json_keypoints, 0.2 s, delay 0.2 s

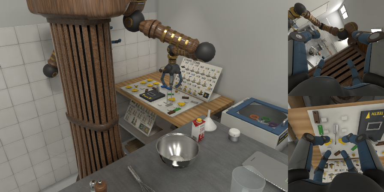R 406 -350 1040, 0 0 -100, 94 35 0, 60, tips 0 -40 179, 39 0 179, 0 39 179, -39 0 179. L 258 92 1388, -25 -92 30, 38 19 90, 138, tips 0 79 179, 78 0 179, 0 -79 179, -78 0 179. Base. Camera -1034 -995 1714, 76 48 -44, 52 -85 -2
{"right": {"points": [406.3, -350.2, 1159.6, 368.7, -364.0, 1039.7, 443.2, -336.2, 1039.5], "thumb": [0.0, -40.0, 178.6], "index": [39.5, 0.0, 179.0], "middle": [0.0, 39.2, 179.0], "ring": [-39.2, 0.0, 179.0]}, "left": {"points": [287.9, 202.3, 1351.5, 288.1, 107.1, 1459.0, 227.6, 76.8, 1316.4], "thumb": [0.0, 78.9, 179.0], "index": [78.2, 0.0, 178.7], "middle": [0.0, -78.6, 178.9], "ring": [-78.2, 0.0, 178.7]}, "base": [0.0, 0.0, 0.000]}

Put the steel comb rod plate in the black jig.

{"right": {"points": [406.8, -353.1, 1144.3, 378.5, -363.6, 1024.2, 436.3, -343.1, 1024.4], "thumb": [0.0, -29.0, 178.6], "index": [27.4, 0.0, 179.0], "middle": [0.0, 27.1, 179.0], "ring": [-27.2, 0.0, 179.0]}, "left": {"points": [287.7, 202.2, 1351.8, 288.0, 106.9, 1459.3, 227.4, 76.7, 1316.4], "thumb": [0.0, 78.6, 179.0], "index": [78.6, 0.0, 178.7], "middle": [0.0, -78.5, 178.7], "ring": [-78.6, 0.0, 178.7]}, "base": [0.0, 0.1, 0.000]}
